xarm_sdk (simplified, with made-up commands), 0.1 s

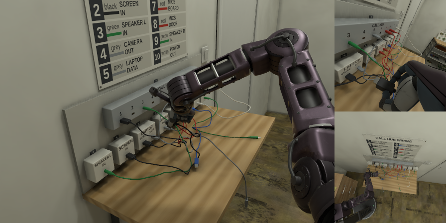R 332 -564 1054, 33 -16 -93, -44 -90 0, 8, tips 17 24 92, 15 53 93, 5 38 53, -9 35 47, -18 35 43. Base. Camera 309 173 1422, 5 -92 -40, -100 -4 -5
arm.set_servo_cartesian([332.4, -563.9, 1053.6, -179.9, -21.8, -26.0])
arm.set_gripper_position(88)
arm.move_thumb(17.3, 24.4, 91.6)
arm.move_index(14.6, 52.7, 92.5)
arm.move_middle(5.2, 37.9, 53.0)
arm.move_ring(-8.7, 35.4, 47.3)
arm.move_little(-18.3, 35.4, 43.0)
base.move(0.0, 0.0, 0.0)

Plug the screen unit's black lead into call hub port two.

arm.set_servo_cartesian([331.4, -564.7, 1054.0, -179.9, -21.8, -26.0])
arm.set_gripper_position(0)
arm.move_thumb(17.8, 48.6, 75.7)
arm.move_index(20.9, 28.0, 74.5)
arm.move_middle(5.2, 37.4, 53.4)
arm.move_ring(-8.9, 35.6, 47.1)
arm.move_little(-18.0, 35.4, 43.1)
base.move(0.1, 0.0, 0.0)
